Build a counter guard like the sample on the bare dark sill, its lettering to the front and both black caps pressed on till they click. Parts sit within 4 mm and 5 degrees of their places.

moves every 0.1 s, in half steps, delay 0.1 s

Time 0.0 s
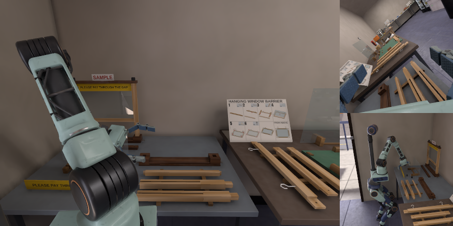C518 R478580395598508482480542411138e416499364

hold
R500496500
R500484500e500484500
R500470500e498470500
R500458500e500458500
R500450500e505452495
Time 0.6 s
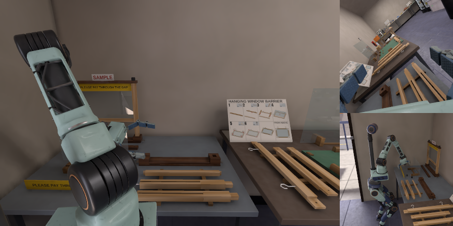C518 R478574395598508482480542411138e416493363

R500452500e504454497
R500456500e502456500
R500458500e498458500
R500458500e498458500
R500458500e500458500
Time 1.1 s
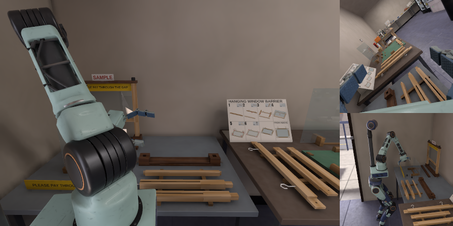C518 R478562395598508482480542411138e416481363

R500458500e500460500
R500460500e500460500
R500460500e500460500
R500468500e497466505
R500480500e493476507
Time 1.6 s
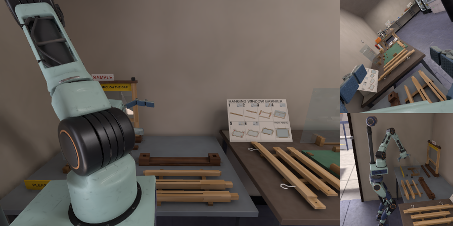C518 R478551395598508482480542411138e416470363

hold
hold
hold
hold
hold
B500501500
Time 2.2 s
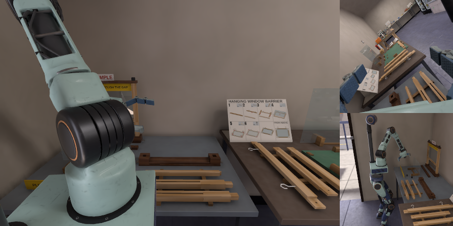C518 R478550395598508482480542411138e416469364

B502504499
B504509498
B507515497
R498500500 B509520495
B511525494
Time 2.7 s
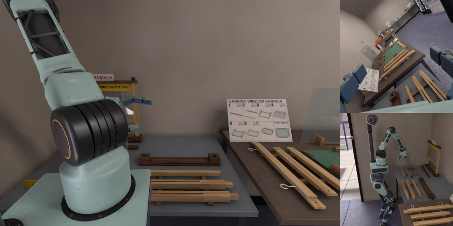C518 R473550397598508481480542411138e410469366

B512528493
B513531493
B515534492
B516535492
B516536492
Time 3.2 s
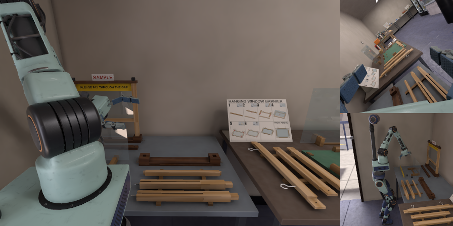C518 R457550403597508478477542412138e394469374

B516537492
B516536492
B515535492
B514532492
B513530493
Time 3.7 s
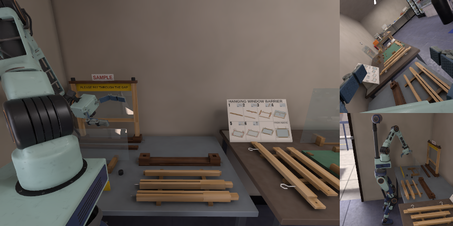C518 R440550410597508475474542413138e376469384

B511526494
B510522495
B508518496
B506513497
B503507498
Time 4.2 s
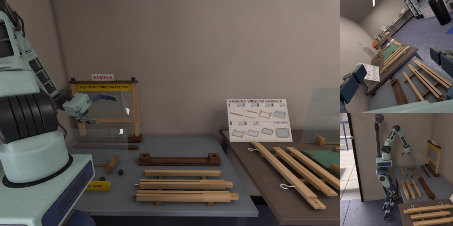C518 R430550415596508474473542413138e366469390

hold
hold
hold
hold
R516510498499500502460
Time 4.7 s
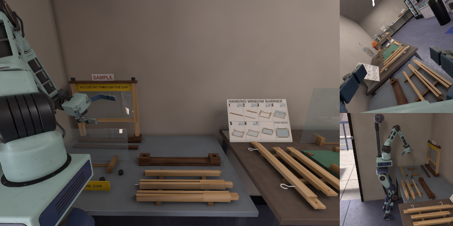C518 R430550415596508474473542413138e366469390

R536520497497498505460
R561534496494496510460
R577546496493494514460
R592556499491492521460
R603562500488490526460
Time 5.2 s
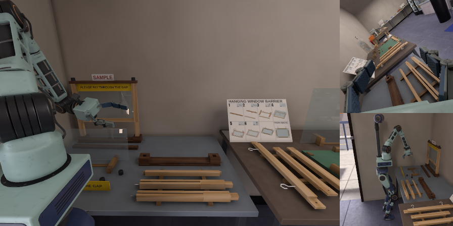C518 R447560415596516477472534410090e371469395

R605564502484488528465
R605566502483486531500
R601568503483484533500
R601572503484482535500
R599572503484482537500
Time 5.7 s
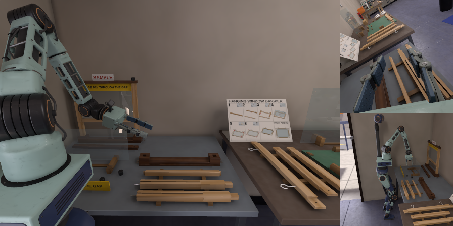C518 R475579416591539484478512403055e386470405

R595574502484480535500
R590574497489480529500
R585570494492484527500
R578566492497486521500
R572560491499488515500
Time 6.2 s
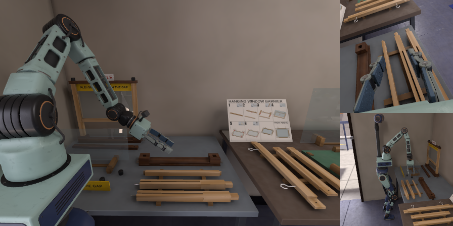C518 R500598415580559492491498400055e404478415

R573560487500492510500
R581566487502492510500
R587570485504494509500
R588570483506494507500
R578566483505496505500
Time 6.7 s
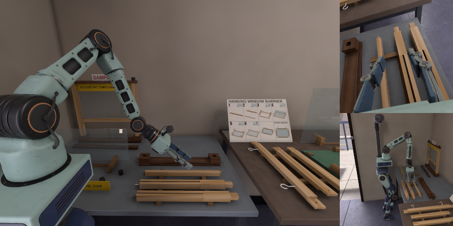C518 R521616410576565497497498400055e434490419

R563554487505496503500
R544540494
R528528495
R512514499
hold
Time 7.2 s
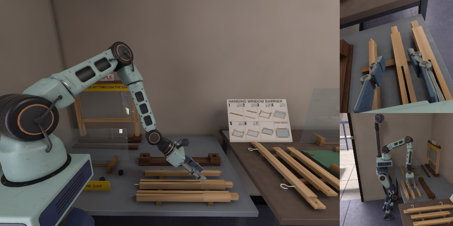C518 R532626408575567499498500400055e448498418

hold
R500500500
R502502500500500500494
R506516499500500502500e507514503
R511530495
R515540494
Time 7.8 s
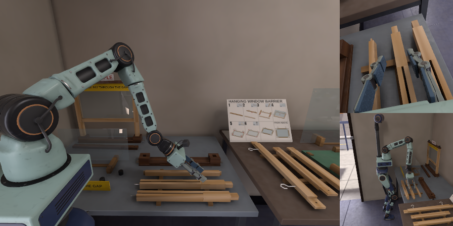C518 R533628408574567499498501400049e450501418

R518542496
R516538496
R512528499
R509520502
R506514501
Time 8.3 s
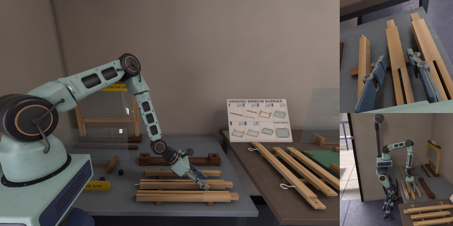C518 R537637407574567499498500400049e455509418

R504508499
hold
hold
R500500500500500500460
R500500500500500500460
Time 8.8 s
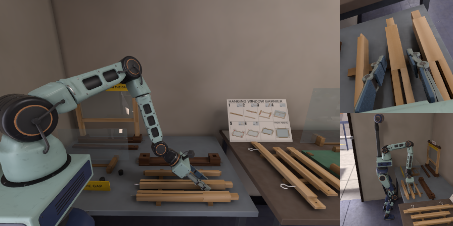C518 R538639407574567499498500400047e455510418

R500500500500500500460
R500500500500500500463
hold
hold
R500498500
R500486500
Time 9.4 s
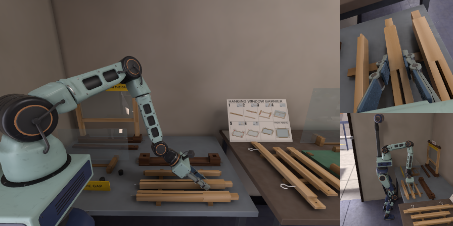C518 R538639407574567499498500400029e455510418

R500470500
R500458500
R499452502501500504500
R488452511501498512500
R474452519499494521500
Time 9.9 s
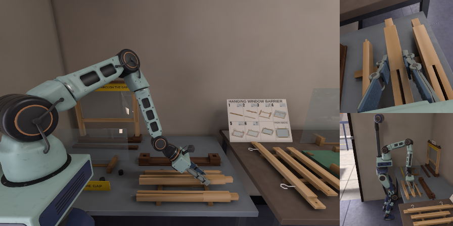C518 R537630408573568500499501400029e453499415

R455444533501492531500e493400444
R438438543501492539500e488394433
R430438552501490541500e464410451
R423444555504490542500
R421448556504494542500
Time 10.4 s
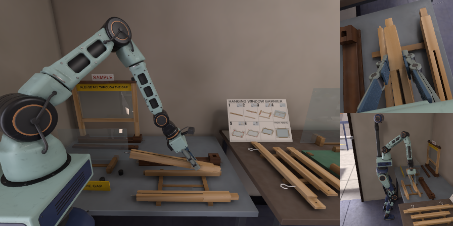C518 R522615418548587506507503400029e445475403

R420450554502496543500e445472501
R416454553502498545500e466478494
R416458551501498547500e482486494
R413462558501500549500e498496499
R410466561499500549500e509506504
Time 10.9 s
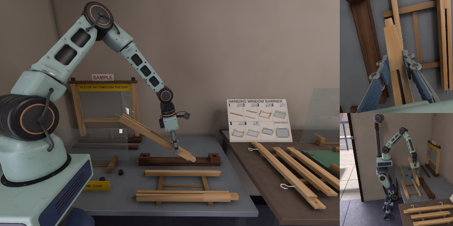C518 R500602433509599509508508401029e436470402

R408472563498502552500
R409480567498504554500
R414490570496504554500
R418498571494504553500
R426508569494504551500
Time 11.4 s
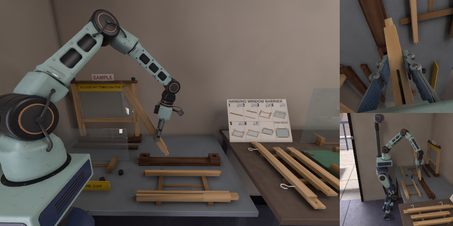C518 R476596450463593506502507400029e444480409

R437516564493504547500
R456518548494502536500
R472518531496502526500
R484518518497502515500
R492518510500502508500
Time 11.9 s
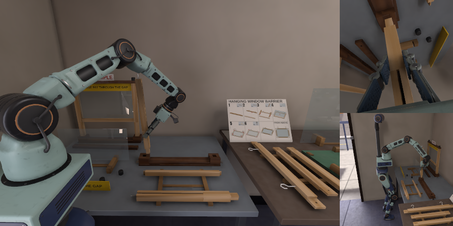C518 R463599463435576501499500400029e453499415

R495510505
hold
R500500500
hold
hold
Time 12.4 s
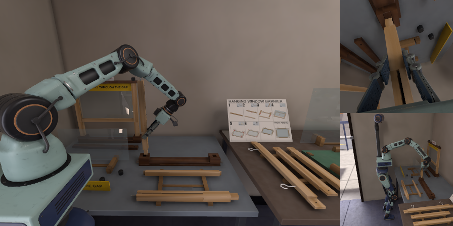C518 R462601464433574502498501400029e453500416

hold
R498500500
R494502501499500502500
R490504500
R490504500
R492506500500500502500
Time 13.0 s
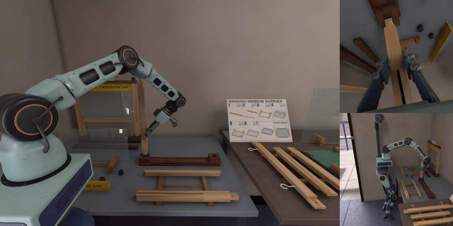C518 R461602464432574501498500400029e453501416

R496508501
R500510500
R502510500
R500510500
R500510500
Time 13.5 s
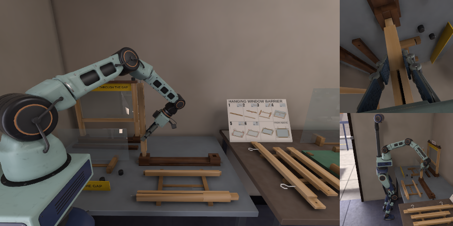C518 R460605464432573501498500400029e454503417

R500510500
R500510500
R500512500
R500512500
R500512500
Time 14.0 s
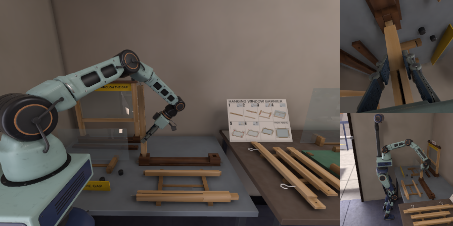C518 R460608464432573501498500400029e454505417

R500510500
R500510500
R500510500
R500510500
R500510500
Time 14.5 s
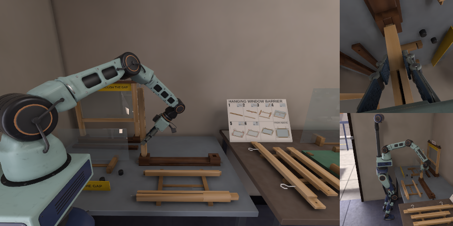C518 R460611464432573501498500400029e455507418

R502512500
R502512500
R500508500
hold
R500500500500500500500
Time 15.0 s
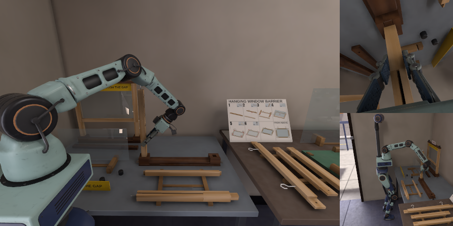C518 R460613464432573501498500400029e455508418

hold
hold
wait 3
R500500500500500500527
hold
R500498500
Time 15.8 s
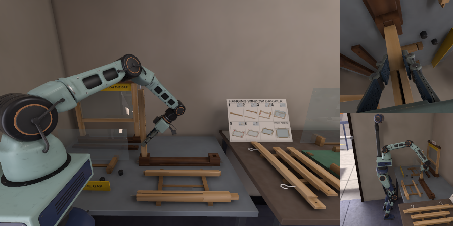C518 R460613464431573501498500400033e455508418

hold
R502496500
R512488499
R525476500
R539462499
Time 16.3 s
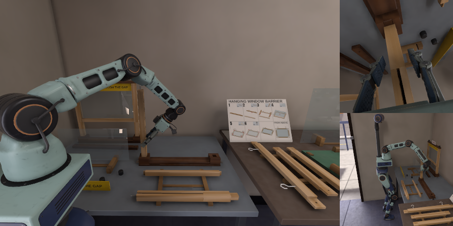C518 R462611464431573501498500400056e456508417

R549450497500500498500
R553452487500500490500
R550460476500500482500
R548474462500498467500
R550484451500498455500
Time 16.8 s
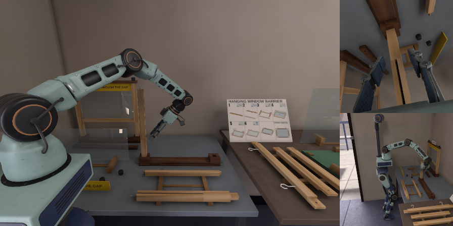C518 R475600460439580502498500400056e455498414

R552492440498498447500
R554496432499500445500
R554502425500498447500
R555508421498498449500
R557512419496498450500e452452479
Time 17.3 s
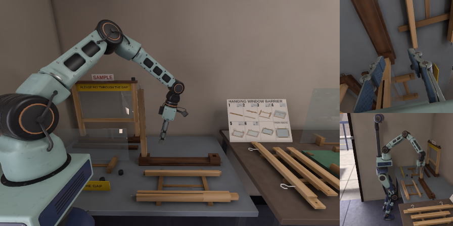C518 R489599443483599502499502400056e437477409

R555514421497500453500e459464483
R553518422498500455500e459482500
R553520422498500457500e470492503
R554522423499500459500
R552524426497500462500
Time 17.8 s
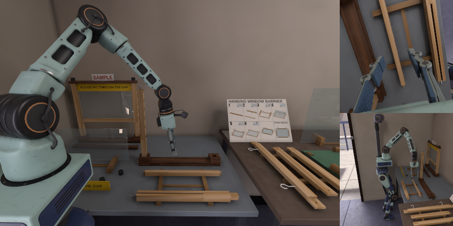C518 R504603421524597501499501400056e430471406

R548526433498500466500
R545526438498500467500
R545528440499500469500
R543532440499500469500e581520470
R546536444499502469500e577538488
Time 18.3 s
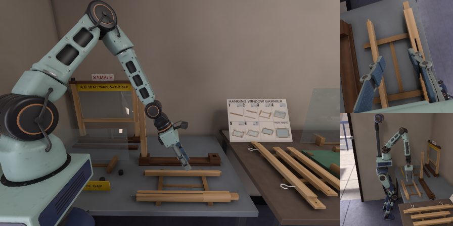C518 R517611403553585499499500400056e447472398

R548540450499500469500e576556500
R544544452500500473500e568566510
R537542465501500477500
R530534479502502481500
R520528487501502487500
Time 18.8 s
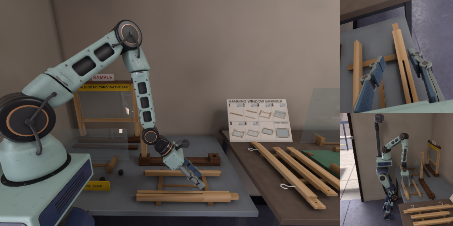C518 R529622391572570498498499400056e463488401

R511516493
hold
hold
hold
R506516501500500500494
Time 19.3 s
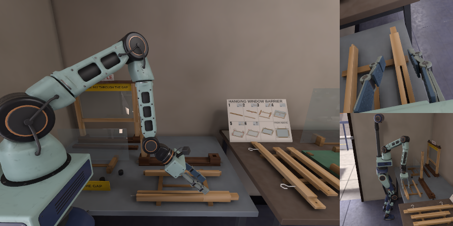C518 R531624390574567498497500400056e465492402

R514532499
R518544498
R520544499498498500500
R518538500
R514530499
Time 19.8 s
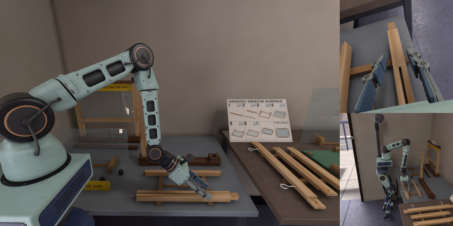C518 R536635389574567498498499400050e470502403

R510520498
R508514500
hold
hold
R500500500
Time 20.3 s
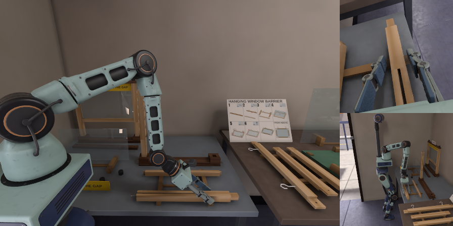C518 R537638389574567498498499400050e472505403

hold
R500500500500500500460
R500498500500500500460
R500500500500500500460
R500500500500500500460
R500500500500500500467
hold
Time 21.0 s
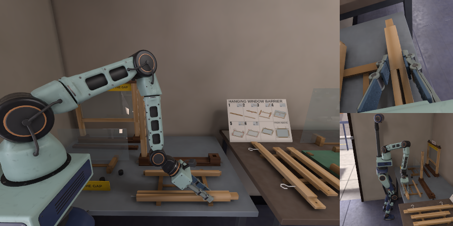C518 R537638389574567498498499400029e472505403

R500498500
R500484500
R500468500502502501500
R500450500504504501500
R500436502509508502500
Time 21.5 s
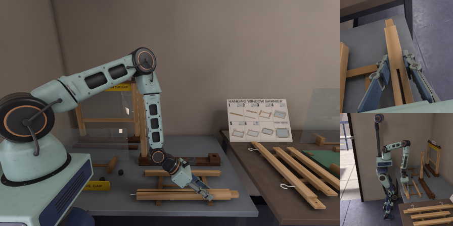C518 R537634389574567498497500400029e470499401

R503426514519520504500
R508420525532532505500
R512426532536536504500
R513432538538536503500
R516438541540536503500
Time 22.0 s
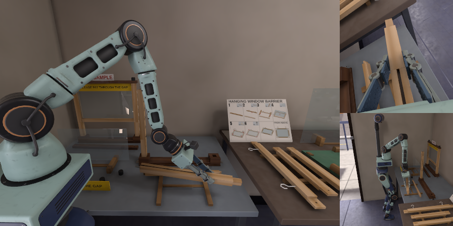C518 R539614395572570497473524407029e463480393

R516442543540536503500
R516448543539536501500
R516452543539536501500
R516454541539536501500
R516458539539534501500
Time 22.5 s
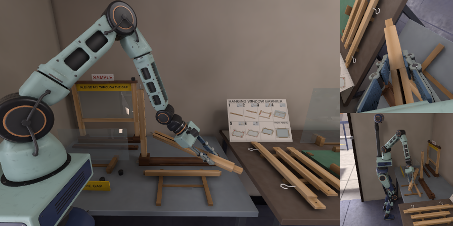C518 R543600407570572499444553436029e457471389

R513462538539534501500e486486495
R515464536539536501500
R515466536539536499500
R514470534539536499500
R514474534539536499500
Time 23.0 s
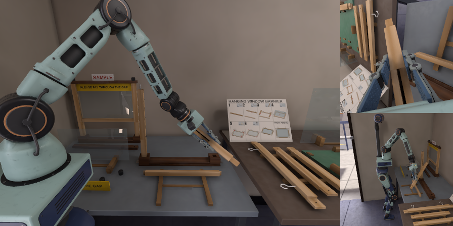C518 R547590417569572501430568480029e455469388

R514476534539536499500
R512480534539536499500
R513482536539536499500
R513486538538538497500
R516488539536538497500
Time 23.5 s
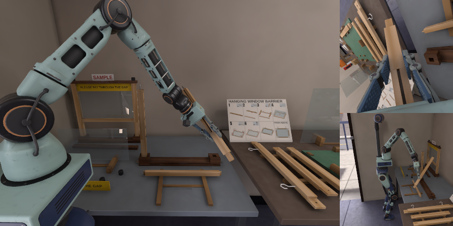C518 R550585427570571502432567530029e456470389

R514492542537536499500
R515496544537538499500
R515500548537538499500
R515504554537538499500
R516510558537538499500
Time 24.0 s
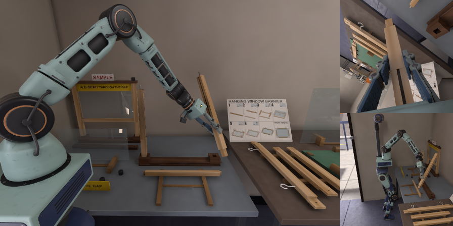C518 R554584439570571500451549572029e459476394

R517516562537538501500
R517524564537536501500
R517528564537536501500
R516536558533534502500
R514540548530530503500
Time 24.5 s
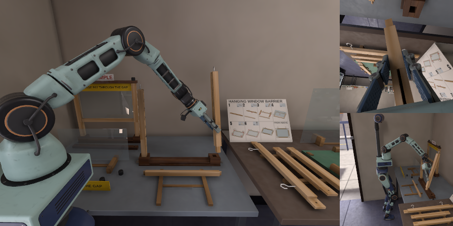C518 R559591456568573499482518597029e464491402

R508538535525522500500e517550521
R503530522518516500500
R502524510512510499500
R501520504508508500500
R500514502
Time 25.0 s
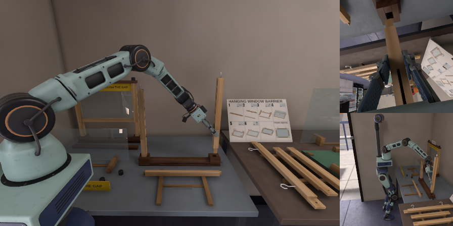C518 R560600462567575500500501600029e466500406

hold
R500498500500500500500
hold
R500500498
R500504498
R499506496502500500500
